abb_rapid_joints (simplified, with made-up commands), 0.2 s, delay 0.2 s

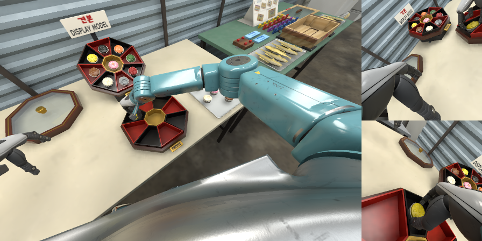R joints 81 9 -98 80 52 -47 42, 520 74 43, 0 0 -100, 73 68 0, 26, tips 16 19 124, 15 74 126, 6 45 63. L joints 109 93 -122 127 52 -46 46, 407 391 102, 0 0 -100, -100 5 0, 96, tips 15 12 123, 21 -105 124, 4 -105 125. Torso joints 336. Base. Head -19 57. Camera 124 -22 528, 51 -17 -84, -32 -95 0
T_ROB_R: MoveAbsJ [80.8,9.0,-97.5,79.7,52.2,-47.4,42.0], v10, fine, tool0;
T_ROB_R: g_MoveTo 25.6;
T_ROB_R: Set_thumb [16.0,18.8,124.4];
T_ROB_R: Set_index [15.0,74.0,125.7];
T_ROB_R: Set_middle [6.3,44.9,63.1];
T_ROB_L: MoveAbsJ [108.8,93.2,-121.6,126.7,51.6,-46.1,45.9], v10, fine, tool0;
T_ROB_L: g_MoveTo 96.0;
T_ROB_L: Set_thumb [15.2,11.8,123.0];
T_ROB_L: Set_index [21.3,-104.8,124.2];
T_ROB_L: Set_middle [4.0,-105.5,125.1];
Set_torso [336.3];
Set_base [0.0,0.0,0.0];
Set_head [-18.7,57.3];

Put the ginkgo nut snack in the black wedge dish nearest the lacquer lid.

T_ROB_R: MoveAbsJ [80.7,8.9,-97.7,79.7,52.0,-47.3,42.2], v10, fine, tool0;
T_ROB_R: g_MoveTo 30.6;
T_ROB_R: Set_thumb [15.8,15.2,124.5];
T_ROB_R: Set_index [14.7,77.2,125.8];
T_ROB_R: Set_middle [6.3,44.9,63.0];
T_ROB_L: MoveAbsJ [108.9,93.2,-121.5,126.7,51.8,-46.2,45.7], v10, fine, tool0;
T_ROB_L: Set_thumb [15.2,11.7,123.0];
T_ROB_L: Set_index [21.4,-105.1,124.3];
T_ROB_L: Set_middle [4.0,-105.9,125.1];
Set_head [-18.5,57.3];
